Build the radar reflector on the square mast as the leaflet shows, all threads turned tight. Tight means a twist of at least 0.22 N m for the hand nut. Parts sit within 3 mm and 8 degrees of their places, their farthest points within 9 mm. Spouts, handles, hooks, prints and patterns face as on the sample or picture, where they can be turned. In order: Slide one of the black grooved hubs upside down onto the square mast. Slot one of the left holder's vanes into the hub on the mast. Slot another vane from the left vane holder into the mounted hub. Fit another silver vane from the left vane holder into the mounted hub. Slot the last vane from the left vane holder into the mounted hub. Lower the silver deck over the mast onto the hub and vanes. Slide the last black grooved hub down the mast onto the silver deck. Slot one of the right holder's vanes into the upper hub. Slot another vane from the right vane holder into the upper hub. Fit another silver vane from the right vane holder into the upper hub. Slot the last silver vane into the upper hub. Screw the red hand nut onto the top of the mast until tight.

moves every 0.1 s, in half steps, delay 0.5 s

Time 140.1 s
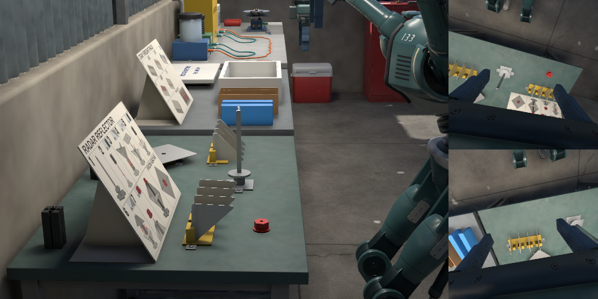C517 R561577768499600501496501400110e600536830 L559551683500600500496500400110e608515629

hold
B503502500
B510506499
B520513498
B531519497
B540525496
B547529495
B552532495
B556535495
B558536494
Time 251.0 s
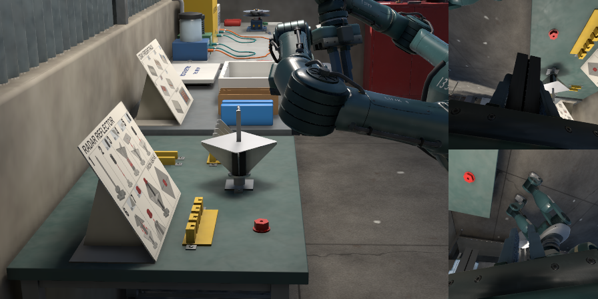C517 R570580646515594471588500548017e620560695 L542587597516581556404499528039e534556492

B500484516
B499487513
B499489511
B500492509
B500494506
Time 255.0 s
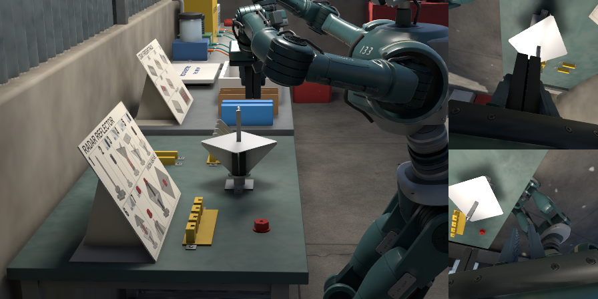C517 R537580742521594474577500563017e578560799 L519587689505581558400500510039e530556584

B507482502
B506485502
B505487501
B504491501
B502494501
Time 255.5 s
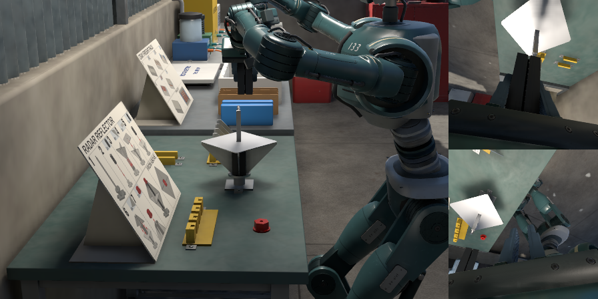C517 R532580755521594475577500564017e573560813 L515587702505581558400500509039e527556597

hold
hold
hold
hold
hold
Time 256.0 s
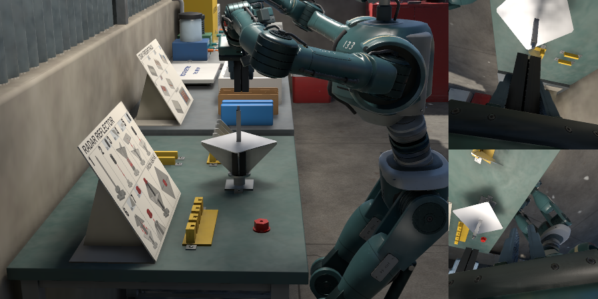C517 R530580761521594475576500565017e570560819 L513587707505581558400500509039e526556603

hold
L496508501
L492518506
L489530508499500499500
L490532507
L493528504
L497518500
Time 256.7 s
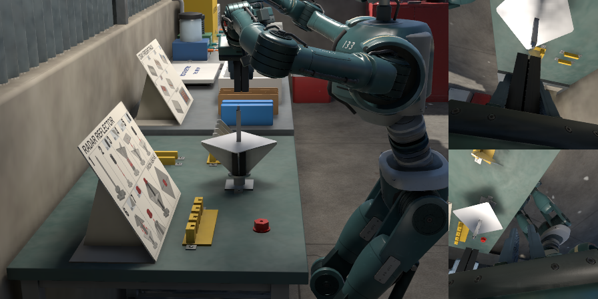C517 R530580761521594475576500565017e570560819 L513587707505581558400499509039e526557603

L500508500
hold
L500500500
hold
hold
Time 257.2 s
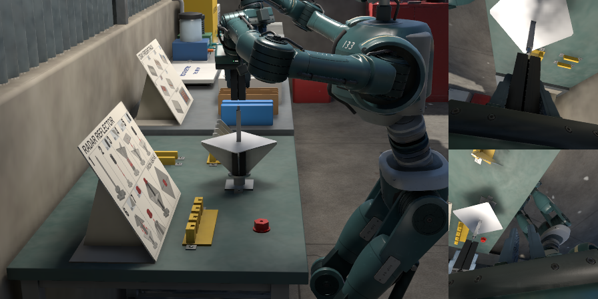C517 R530580761521594475576500565017e570560819 L510594709505582558400500508039e524560604

L500504500497500500500
L499508499
L499510499497500500500
L500510497499500501500
L501510499
L501510499
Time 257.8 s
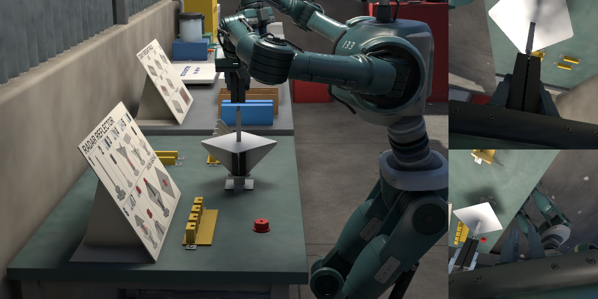C517 R530580761521594475576500565017e570560819 L510595709505582557400500508039e524560604

L500510500
L500510500
L501510501
L500510500
L500510500
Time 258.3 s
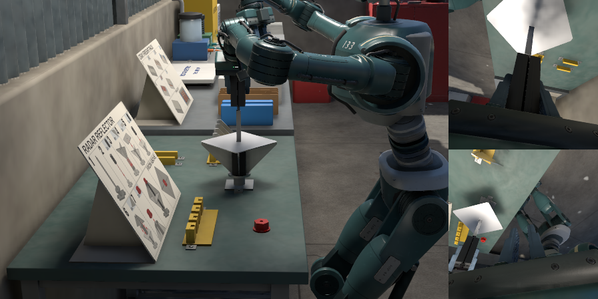C517 R530580761521594475576500565017e570560819 L510598708504583556400500508039e524561604

L500512500
L501512499
L501510499e501496499
L500508500
hold
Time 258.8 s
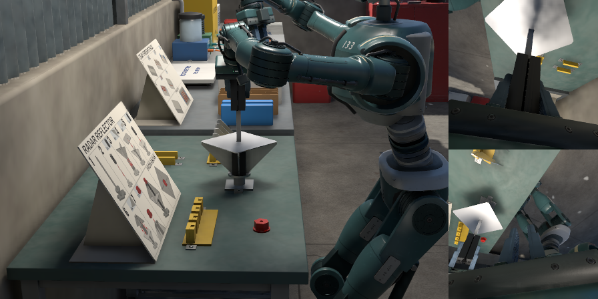C517 R530580761521594475576500565017e570560819 L510601708504583556400500508039e524563604

L500504500
hold
hold
hold
L500510500
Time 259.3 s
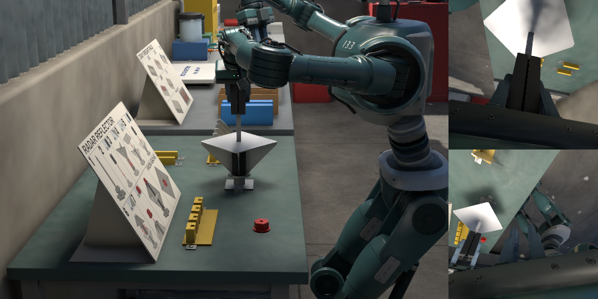C517 R530580761521594475576500565017e570560819 L510603708504583556400500508039e524563604

L500522500
L500540500
L500554500
L501562499
L501560499
L501550499e499514501
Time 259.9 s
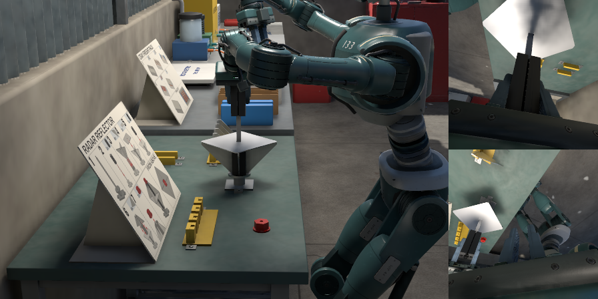C517 R530580761521594475576500565017e570560819 L510606708504583556400500508039e523564604

L500538500e499510501
L501522501
L500514500
hold
hold
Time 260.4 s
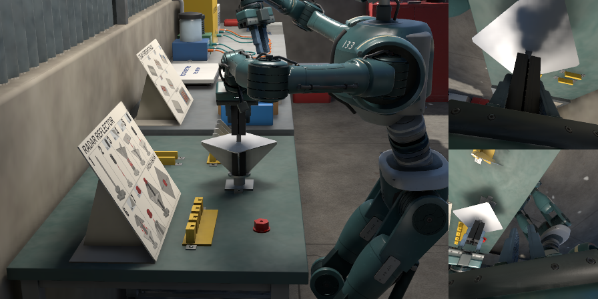C517 R530580761521594475576500565017e570560819 L510620708504583556400500508039e523571604

L501504499497500500500
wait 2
R494510500501496501505 L500504500500500500521
R487524501504490504500 L500500500
R477542503507484507500 L500490494
R469558503508478508500 L499474487
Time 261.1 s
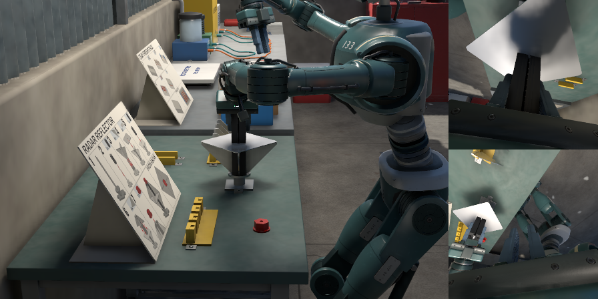C517 R530580761521594475576500565017e570560819 L510623708504583556400500508039e523572604

R459576501511472511500 L497460480
R452588503513466516500 L497452477
R449592503511464517500 L499456476
R449590503510466518500 L499464476500496500500
R446592503510466518500 L496464462499490499500
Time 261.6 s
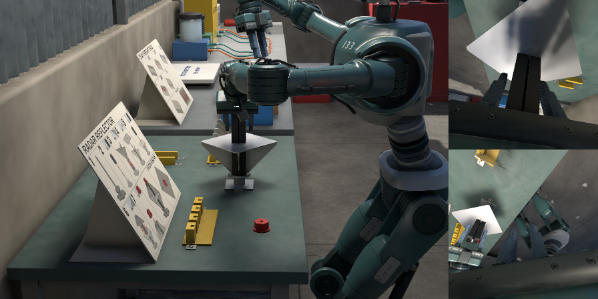C517 R527586761520596480571501571022e568562818 L510622708504583556400500508060e523571603

R448590501510466518500e482522490 L494462443497484500500e531478455
R448592501508464520500 L494458424499478501500e548478435
R449588500506466520500 L494454412500474500500e559484427
R453586501504470518500 L492452404499472499500e567486428
R458576500503474517500 L490452402499470499500e569490434
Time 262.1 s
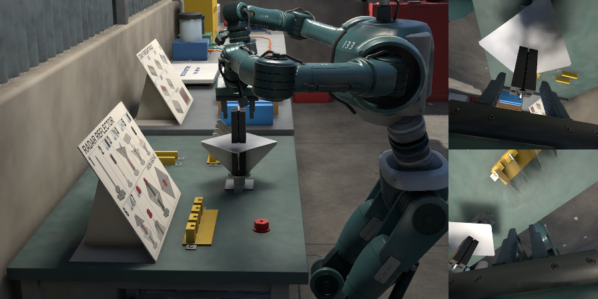C517 R514609762510599494547500588022e561569816 L510612702503583556400500506060e527567596

R467562499501480513500 L493454402499470499500e571494441
R477550500501484510500 L492454401497470500500
R486534500500490506500 L492458401497470500500
R492522500 L492456401499468499500
R497510500500500503500 L493460408499470499500
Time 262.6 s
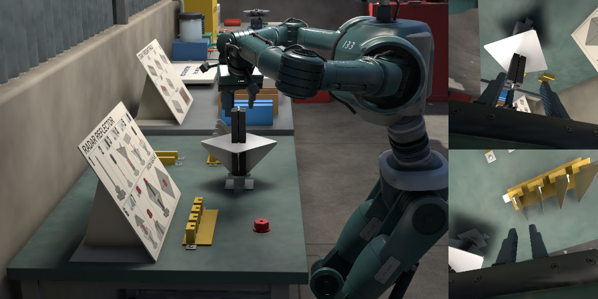C517 R501632762496600502518499598022e557576813 L508600680491583555401500485060e542563579

L494464415499474499500
L494470429499478499500
L496476445500482500500
L496484462499488501500
L497490477497494500500
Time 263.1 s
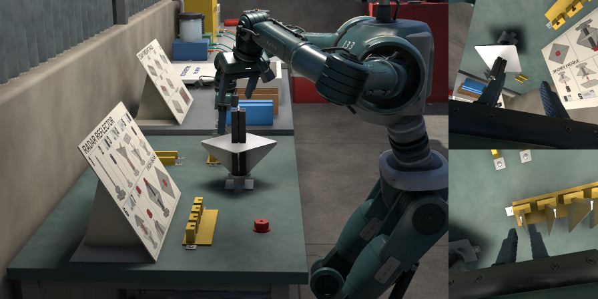C517 R496642762490599501508499600022e556580812 L506588655477584549409500458060e560565567

hold
L499498499500498500500
hold
hold
R500512500
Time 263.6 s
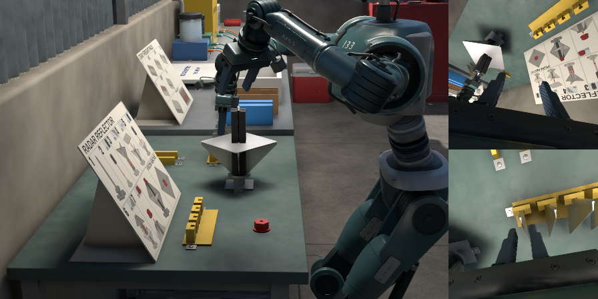C517 R497642762489599502508499600022e557580813 L505582639469584544417499444060e568567564

R499526501501498499500
R499538501
R496542501
R499534501
R500522500500500500478
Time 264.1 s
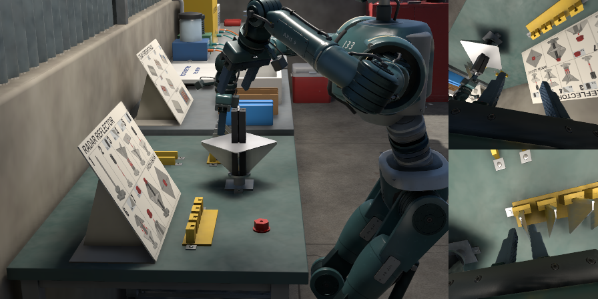C517 R496642762489599502508499600022e557580813 L505582639469584544418499443060e568567564

R500510500
R500504500
hold
R500498500
R500486500
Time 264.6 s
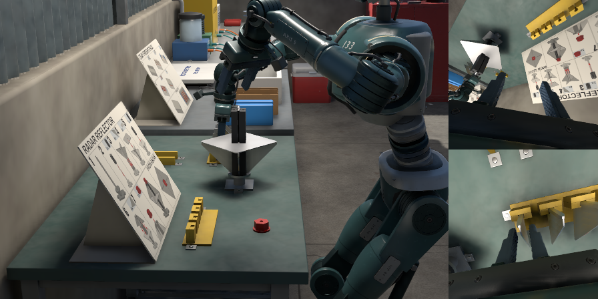C517 R496651762490599502508499600022e556583812 L505582639469584544418499443060e568566564

R500470500
R500454500
R499444499
R500442492500492500500
R506444483501480499500
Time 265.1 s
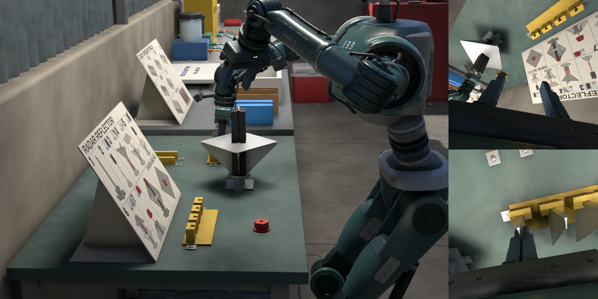C517 R496652762490599502508499600001e556583812 L505582639469584544418499443060e568567564

R511436463501460499500e490470496
R517426446499444499500e484466487
R520422435499434499500e479464482
R523422432500428500500
R523422429500424500500 L500500500
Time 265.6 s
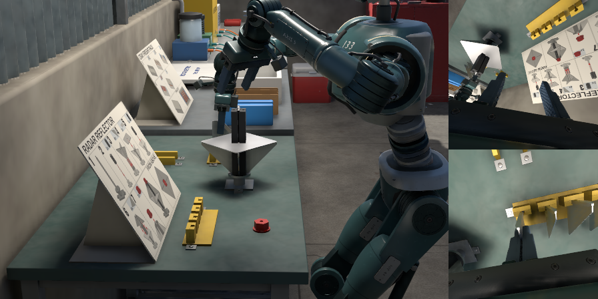C517 R496639761489599502504499600001e556578812 L505582639469584544418499443060e568567564

R524422428500422500500
R523424426499422499500
R523426426499424499500
R523432426499426499500
R521438431500432500500
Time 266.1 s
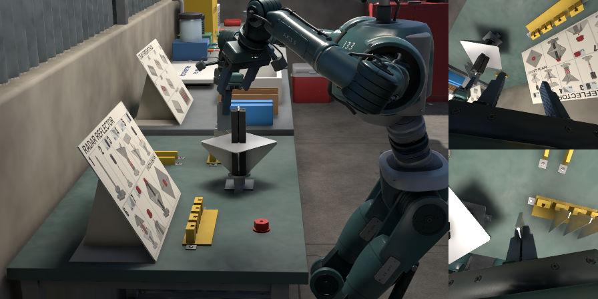C517 R501620746491599497451498587001e550570807 L505582639469584544418499443060e568567564

R517452438500442500500
R513468448500454500500
R509484460499472499500
R504496476500486500500
R501502490
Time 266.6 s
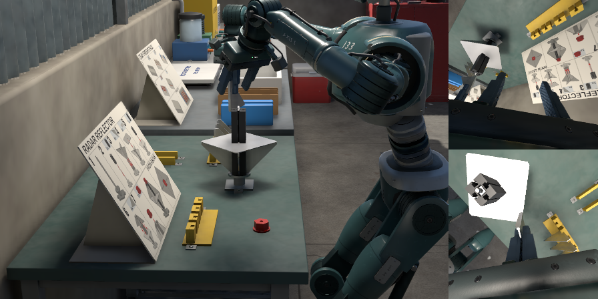C517 R507601727496600492407500537001e541562796 L505582639469584544418499443060e568567564

R500502497
hold
hold
R500502497
R499504496499500501500
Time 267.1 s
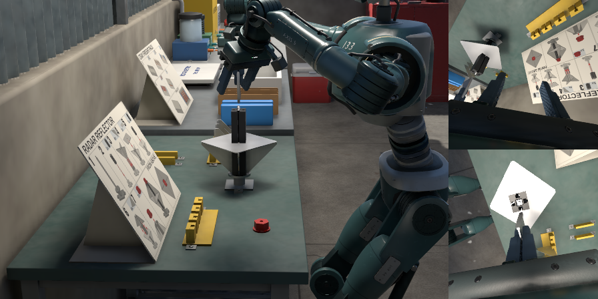C517 R510595716499600491400500508001e537560788 L505582639469584544418499443060e568567564

R500506494
R499508496
R500510497
R500510497
R501510499499500501500
R500512500
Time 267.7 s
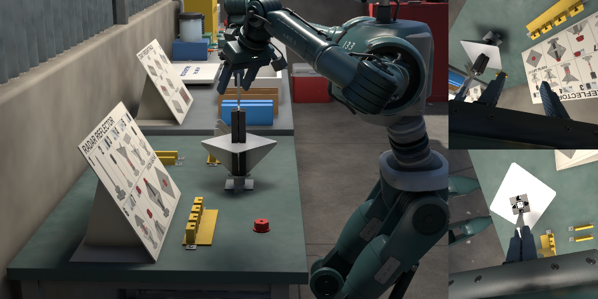C517 R510596716498600491400499508001e537561788 L505582639469584544418499443060e568567564

R500512500
R500510500
R500508500
R500508500
hold
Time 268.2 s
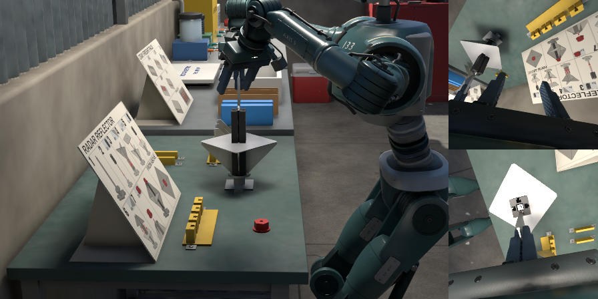C517 R510598715498599490400498508001e537562789 L505582639469584544418499443060e568567564

hold
R500500500
hold
hold
R500510500
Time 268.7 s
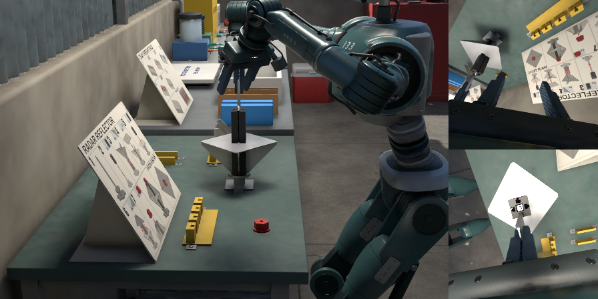C517 R510601715498599490400499508001e537563789 L505582639469584544418499443060e568567564

R500524500e501504504
R500542500
R500552500
R500560500
R501560499
R501550501
R501538501
R501524499
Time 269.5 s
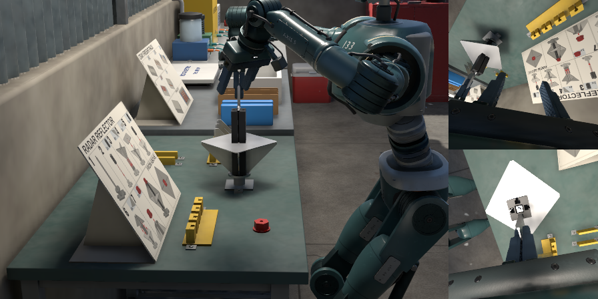C517 R510607715498599490400499508001e537566790 L505582639469584544418499443060e568567564

R501516499
hold
hold
hold
R500502500499498499521
